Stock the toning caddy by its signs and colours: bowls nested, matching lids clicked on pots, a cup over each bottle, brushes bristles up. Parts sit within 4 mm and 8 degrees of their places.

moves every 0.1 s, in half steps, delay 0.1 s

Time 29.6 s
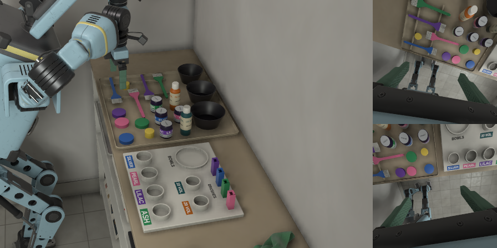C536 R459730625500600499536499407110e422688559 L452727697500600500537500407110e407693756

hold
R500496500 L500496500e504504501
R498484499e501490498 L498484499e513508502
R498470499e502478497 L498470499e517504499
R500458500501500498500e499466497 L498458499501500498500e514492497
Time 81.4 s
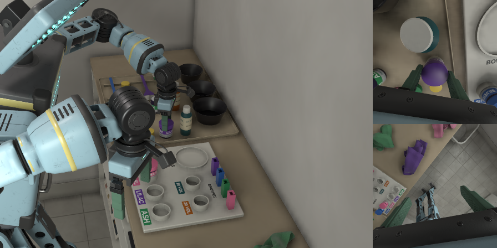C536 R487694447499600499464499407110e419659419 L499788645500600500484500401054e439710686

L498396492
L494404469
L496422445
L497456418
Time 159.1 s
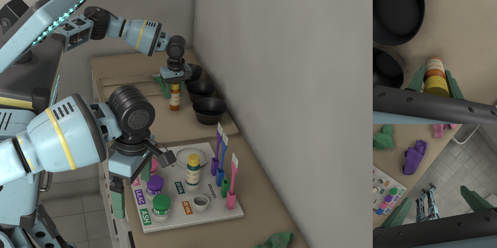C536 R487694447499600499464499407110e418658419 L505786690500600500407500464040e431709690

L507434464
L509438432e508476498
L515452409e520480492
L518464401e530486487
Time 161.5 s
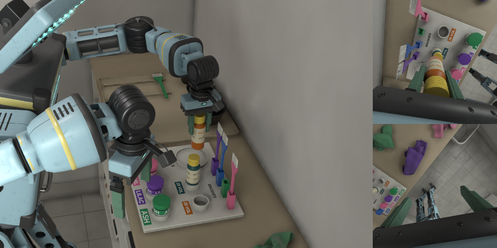C536 R487693447499600499464499407110e418658419 L526742571500600500407500464040e477691630

L515508412
L513542430
L507578461
L503598488
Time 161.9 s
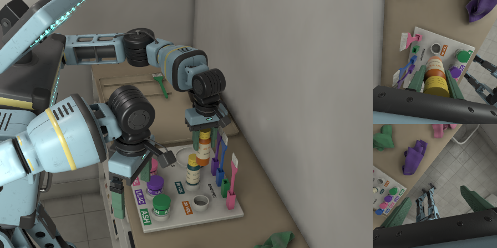C536 R487694447499600499464499407110e418658419 L529744552500600500407500464040e479692610

L502608501e503552502
L501604503e501548498
L500584500e499542497
L500560500
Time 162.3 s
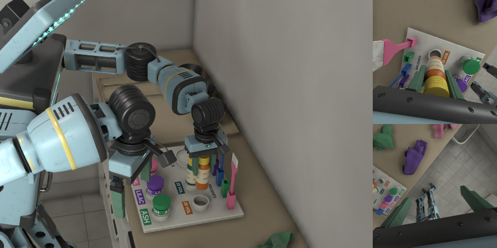C536 R487694447499600499464499407110e418658419 L529766550500600500407500464040e479704608

L500530500
hold
L500498500
hold
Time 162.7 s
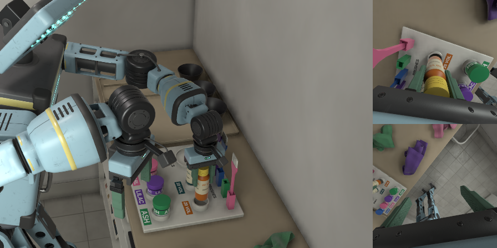C536 R487694447499600499464499407110e418658419 L530774550500600500407500464040e479708607

L500502500
L498514499
L498528499
L498532499
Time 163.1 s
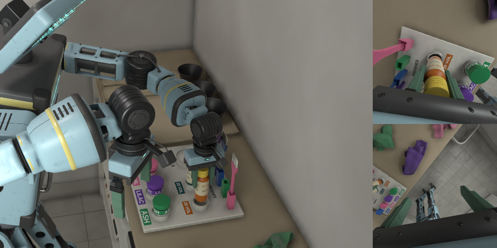C536 R487694447499600499464499407110e418658419 L529777550500600500407500464040e479710607

L500530500
L500528500
L500524500
L500514500
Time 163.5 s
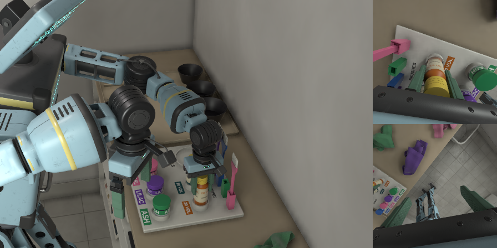C536 R487694447499600499464499407110e418658419 L529783550500600500407500464040e478713606

hold
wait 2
L500500500
hold
hold
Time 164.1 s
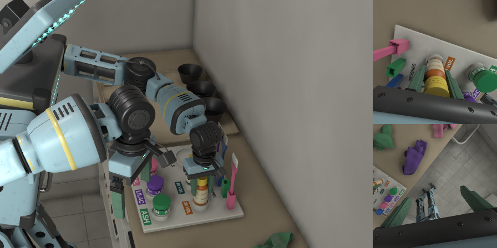C536 R487694447499600499464499407110e418658419 L529783550500600500407500465040e478714606

hold
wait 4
L500500500500500500513
hold
hold
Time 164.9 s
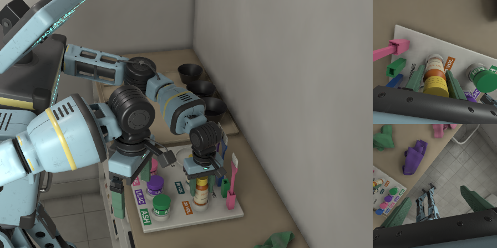C536 R487694447499600499464499407110e418658419 L529783550500600500407500464053e478714606

hold
L500494500
L500470500
L500442500
L499416504
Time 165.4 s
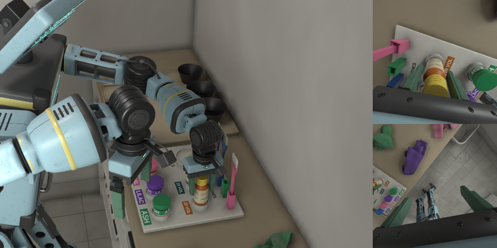C536 R487694447499600499464499407110e418658419 L529781550500600500407500464053e478713606

L496408517
L488424550e504452563
L482454582
L478480601
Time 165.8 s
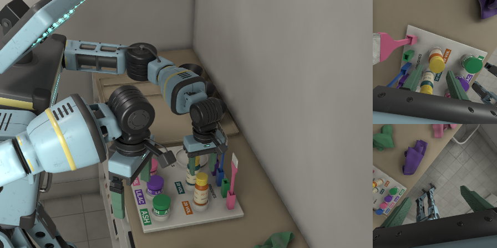C536 R487694447499600500464499407110e418658419 L528762557501600500407501464053e479701620

L477496607
L476502609e477494607
L476502609
L475502606
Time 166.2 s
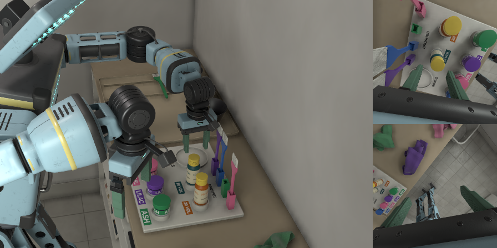C536 R487694447499600500464499407110e418659419 L523761577501600500407501464053e476701638

L477500607
L477502607e453496584
L477502607
L476500609
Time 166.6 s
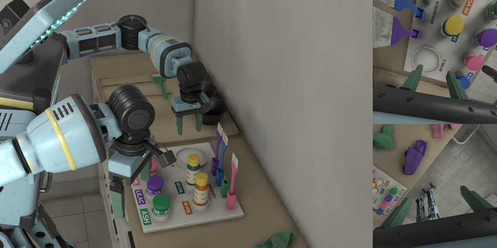C536 R487694447499600500464499407110e418659419 L518761601500600500407500465053e467700658

L477506600
L485520569
L492532538
L498524513
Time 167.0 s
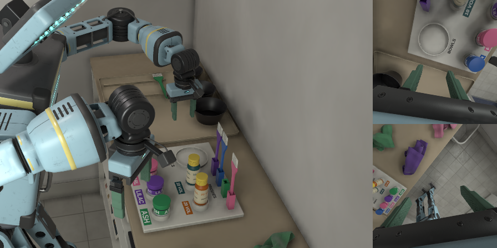C536 R487694447499600499464499407110e418658419 L513763621501600500407500464053e456702672

L501508503
hold
hold
hold
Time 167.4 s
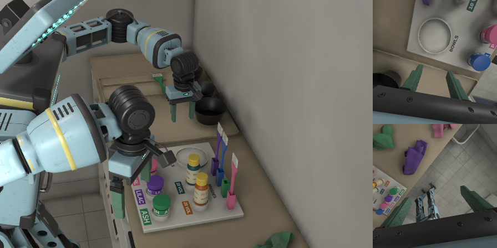C536 R487694447499600499464499407110e418658419 L513766623500600500407500465053e455703673

B500504497
B500510492
B499517487
B499523483
B499527479
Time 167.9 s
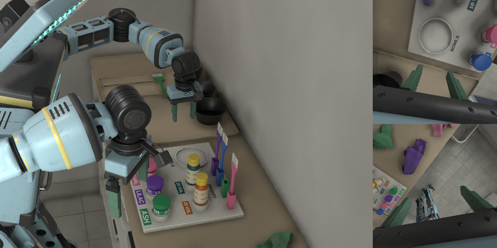C536 R484694448499600500462499407110e415658423 L514766623500600500406500466053e457703676

B499531475
B499533473
B499535473
B499535473
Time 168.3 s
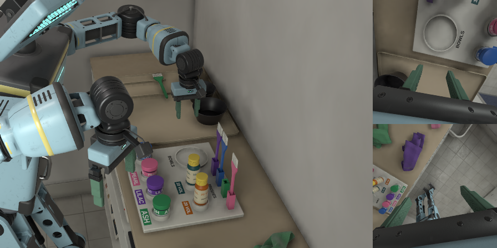C536 R476694455499600500456499410110e405658434 L518766628500600500404500473053e465703684

B499533474
B500530476
B500526480
B499520484
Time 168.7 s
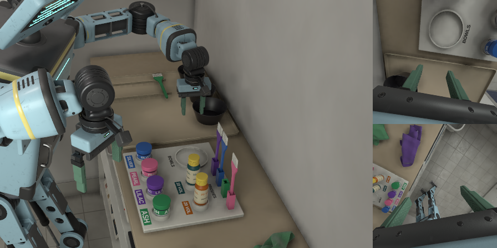C536 R467693464499600500449499414110e394658448 L522766633500600500402500481053e474703692

B499515488
B500509493
hold
hold
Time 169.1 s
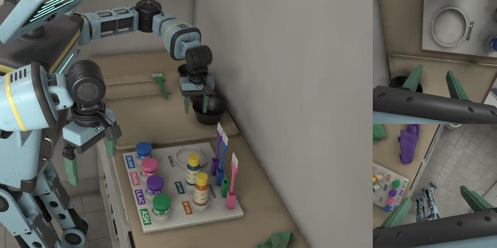C536 R463693469499600500445499416110e390658456 L525766635500600500401500485053e479703696

hold
hold
hold
hold
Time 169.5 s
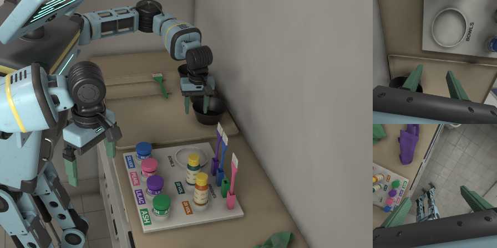C536 R463694468499600500445499416110e390658455 L525766635500600500401500485053e479703696

hold
hold
hold
hold
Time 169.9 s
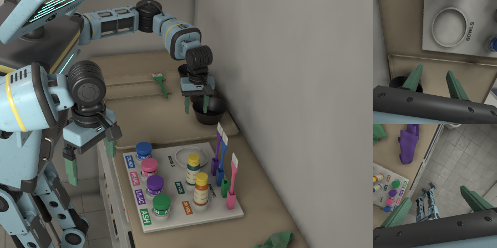C536 R463694468499600500445499416110e390658455 L525766635500600500401500485053e479703696

L504488512500496500500
L510480528500490500530
L521492555500482500500
L528516574500476500500
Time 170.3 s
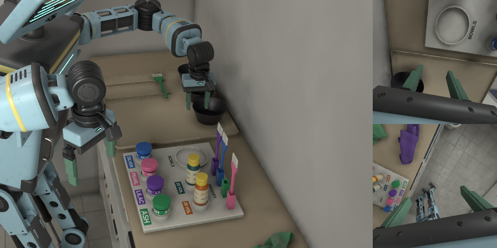C536 R463694468499600500445499416110e390658456 L527763641500600500403500477067e477702699

L531528583500474500500
L533528584500472500500
L533528584500472500500e483506522
L531528583500472500500e486504517
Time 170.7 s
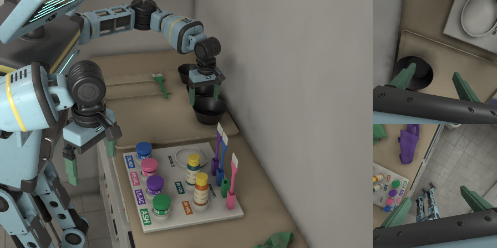C536 R463694468499600500445499416110e390658456 L533769657500600500408500460083e474705704

L529530582500474500500e488510514
L529532575500476500500e490512508
L519538551500484500500
L511534524501492498500
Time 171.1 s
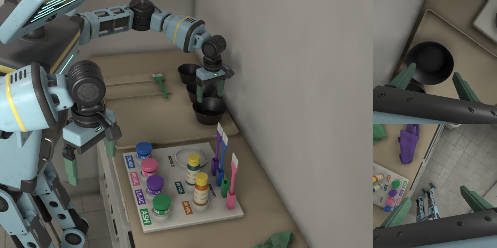C536 R463694469499600500445499416110e390659455 L539776674500600500417499444083e471707707

L501524506
hold
hold
L500500500
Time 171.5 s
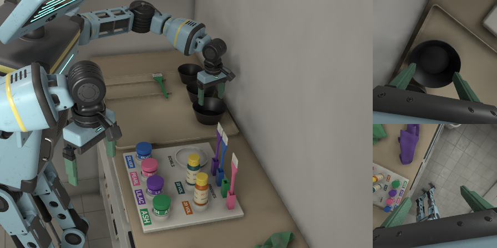C536 R463694468499600500445499416110e390658456 L540780675500600500418500442083e471709706

L500504500
L501524503
L501544503
L499552502
L500548500
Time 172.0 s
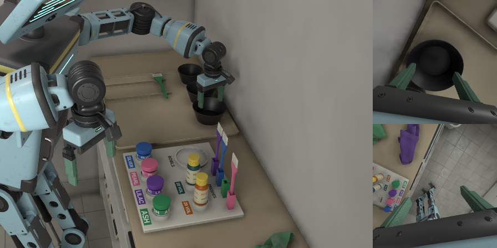C536 R463694468499600500445499416110e390658456 L540785676500600500418500442083e471711706

L500532500498500499500
L500514500498500499514
L502500501
hold
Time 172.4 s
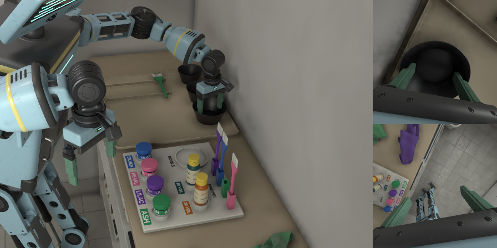C536 R463694468499600500445499416110e390658456 L540792676500600500418500442090e472714705

L500498500
hold
hold
L500468500
L498440496
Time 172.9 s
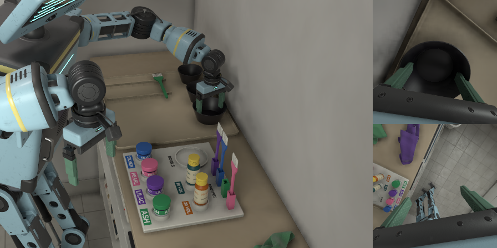C536 R463694468499600500445499416110e390658456 L540791676500600500418500442094e472714705

L493424474500496500500e498462506
L485430447500494500500
L479454419500492500500
L473486400500488500500
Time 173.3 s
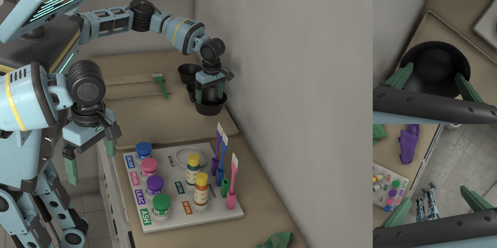C536 R463694468499600500445499416110e390658456 L538776668501600500420501440094e471707706

L471502392500488500500
L473504393500488500500e531500461
L471504392500488500500e533500454
L471504392500488500500e532504449
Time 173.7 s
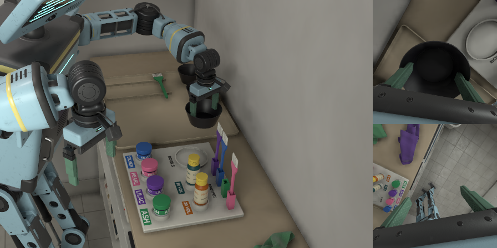C536 R463694468499600500445499416110e390658456 L532776645501600500426501433094e477707700

L471504392500488500500e532504444
L471506392500488500500e532506437
L471506392498488499500e532508435
L475504397498490499500e527506434
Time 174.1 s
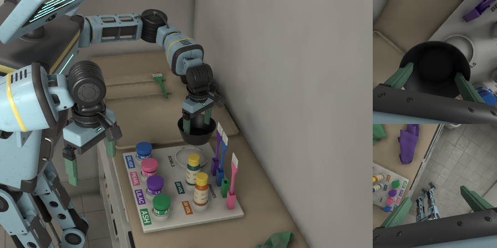C536 R463694468499600500445499416110e390658456 L526777621501600501433501426094e484709687

L479522426499494502500e518514447
L489532459500496500500
L496526485
hold
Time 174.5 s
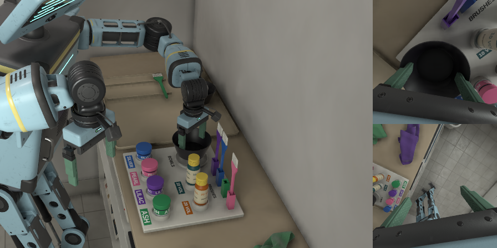C536 R463694468499600500445499416110e390658456 L522782607502600501436502423094e488711676

hold
hold
L502514504
L506528506
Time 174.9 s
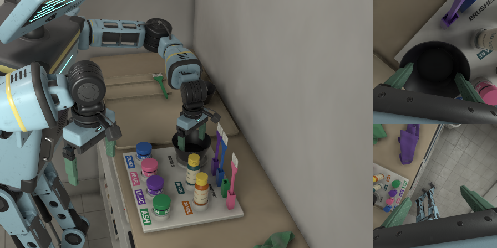C536 R463694468499600500445499416110e390658456 L522782607502600500436501423094e488712675

L506532506
L503526502
L500516500
hold
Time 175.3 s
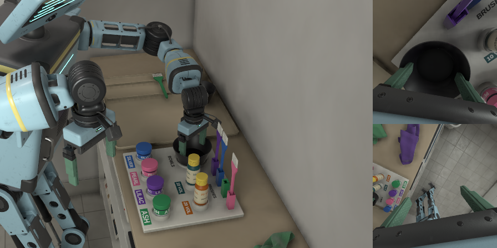C536 R463694468499600500445499416110e390658456 L523789608502600500436501423094e488715675

L500500500
hold
L500500500500500500490
hold
L500500500500500500492
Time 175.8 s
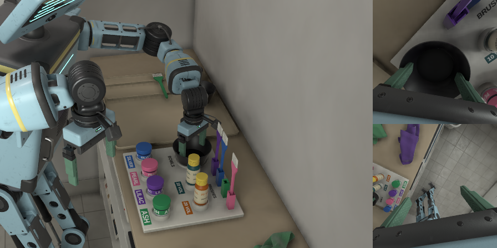C536 R463694468499600500445499416110e390658456 L523789608502600500436501423089e488716675

hold
L500496500
L500474500
L499450504500498500489
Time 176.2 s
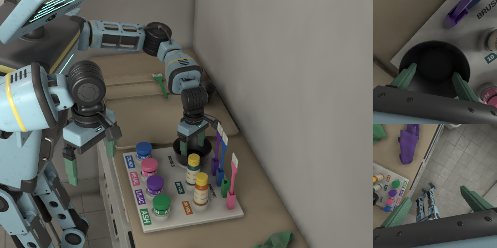C536 R463694468499600500445499416110e390658456 L523789608502600500436501423081e488715675

L502444530500496500500
L503456560499492502500e485470552
L508472585499488502500
L511488599500486500500
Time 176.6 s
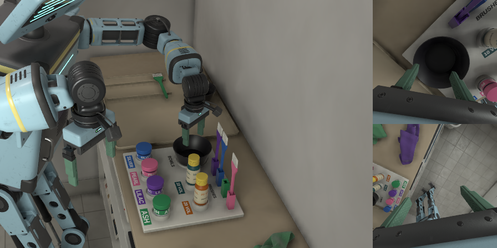C536 R463694468499600500445499416110e390658455 L523778615502600500439501421070e486710682

L510498605500484500500
L510498605500484500500
L510498605502484501500e460490560
L510496605501484503500e461488556
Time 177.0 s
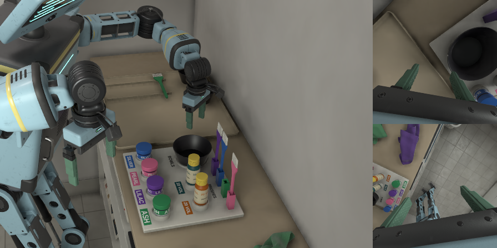C536 R463694468499600500445499416110e390658455 L525777637502600500448501415070e478709697

L511496603499484502500
L511500603500484500500
L512496604500484500500
L510496605502486501500
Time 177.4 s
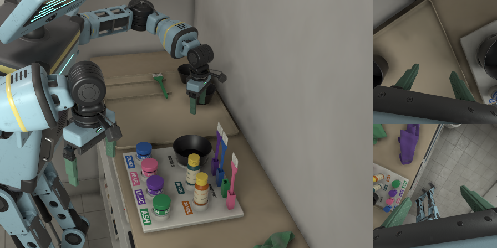C536 R463694468499600500445499416110e390659455 L527776659501600500459500409070e469707709

L510498605502484501500
L511496603500484500500e467492528
L511496603500484500500e473490523
L511496606500484500500
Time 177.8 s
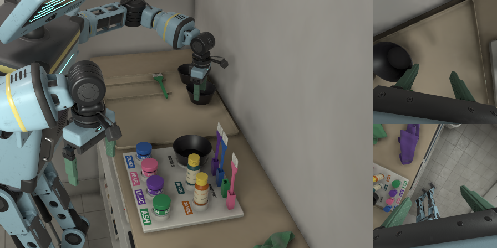C536 R463694468499600500445499416110e390659455 L529775682500600500470500405070e461707716

L511500603500486500500
L510502598500486500500
L507516569502490501500
L504530537503494499500
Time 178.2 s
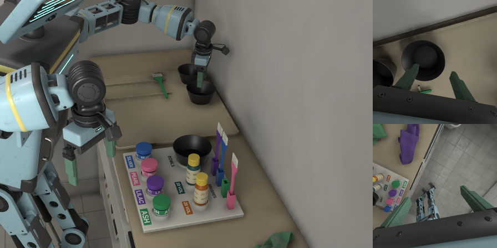C536 R463694468499600500445499416110e390658455 L532775707500600499482499402070e457707719

L501524513
L501508503
hold
hold
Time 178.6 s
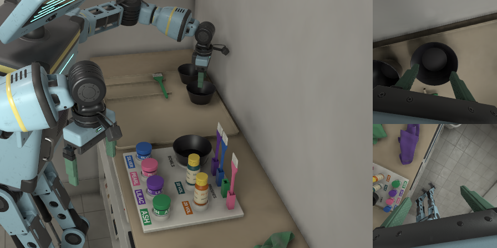C536 R463694468499600500445499416110e390658455 L532779710500600501483501401070e457708719

L500524500497500501500
L502546501
L501556503
L500550500
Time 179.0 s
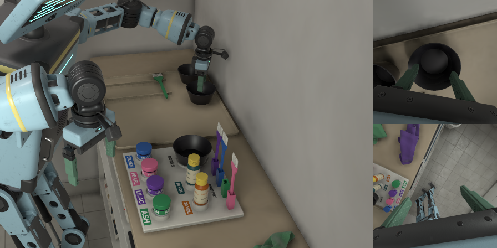C536 R463694468499600500445499416110e390658456 L532786710500600499483499401070e458710718

L500532500
L500512500500500500515
hold
L500498500
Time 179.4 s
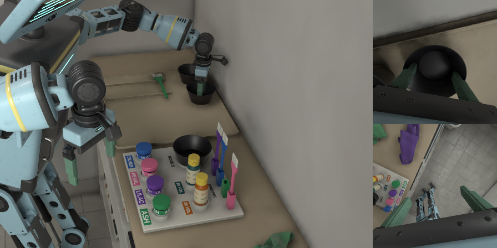C536 R463694468499600500445499416110e390658456 L532791710500600499483499401082e459713717

hold
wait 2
L499472497e497482505
L499446490
L495438461
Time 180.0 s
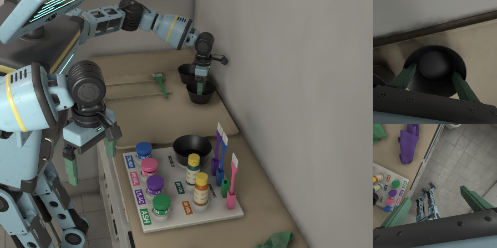C536 R463694468499600500445499416110e390659456 L532789710500600499483499401082e459711717

L490450428
L491464405
L492476396500500500500
L490482392e524490482
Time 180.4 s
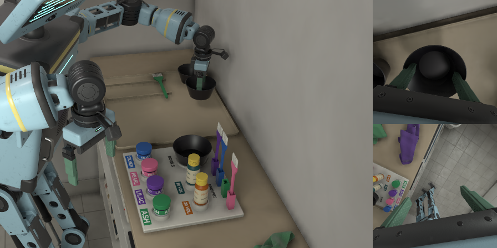C536 R463694468499600500445499416110e390658456 L531778696500600499483499401082e458708718

L489482394
L489482394
L489482394
L490482395
